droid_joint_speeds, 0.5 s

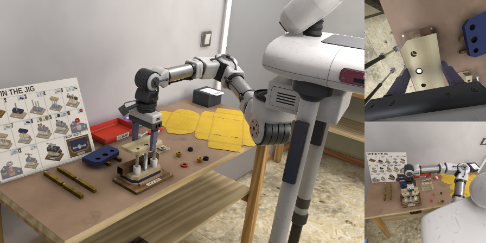R joints 44 105 -82 121 -74 89 -2, 622 127 957, 1 -1 -100, 99 -17 1, 73. Torso joints 601. Base. Camera -76 1175 1547, 44 -82 -37, -86 -50 9

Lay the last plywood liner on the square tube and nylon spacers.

[0.00, -0.02, -0.04, 0.01, -0.03, -0.02, 0.01, 0.43, 0.000, 0.000, 0.000, 0.000]
